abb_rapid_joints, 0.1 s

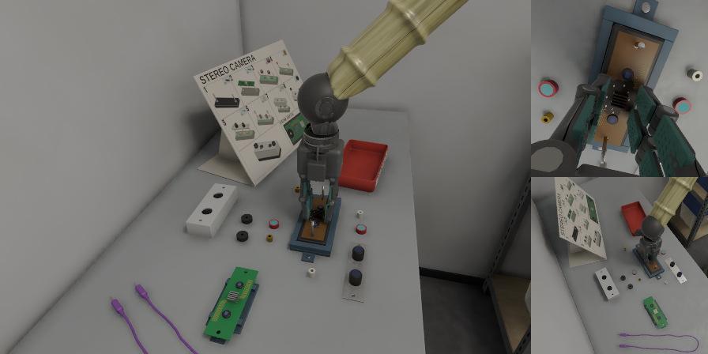R joints 137 7 19 96 -25 -47 107, 788 -122 52, 0 0 -100, -99 -17 0, 32. Torso joints 486. Camera 609 433 498, 40 -74 -54, -89 -45 -5
MoveAbsJ [136.9,7.2,18.7,95.6,-25.1,-47.0,107.2], vmax, fine, tool0;
g_MoveTo 31.9;
Set_torso [485.8];

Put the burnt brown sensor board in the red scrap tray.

MoveAbsJ [136.6,7.1,18.5,95.8,-25.1,-46.2,107.3], vmax, fine, tool0;
